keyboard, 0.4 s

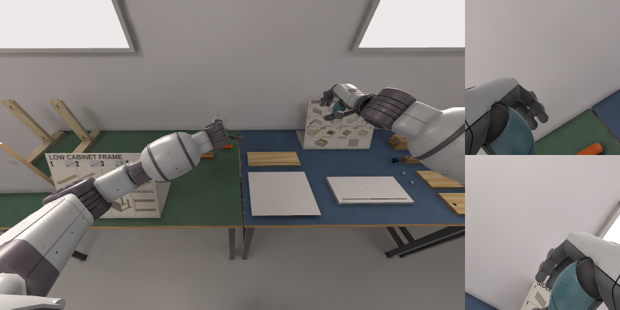R 382 355 597, 1 85 52, 3 -52 85, 41, tips 21 27 153, 33 88 154, 9 89 154. L -59 538 667, -7 91 41, 4 41 -91, 60, tips 21 -18 153, 34 -98 155, 9 -98 155. Base. Head 2 46. Camera 1535, 0 72 70, 100 0 0

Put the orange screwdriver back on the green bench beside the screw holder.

R> x1 L> a10 r57 s54 i6 e5 l2 x1
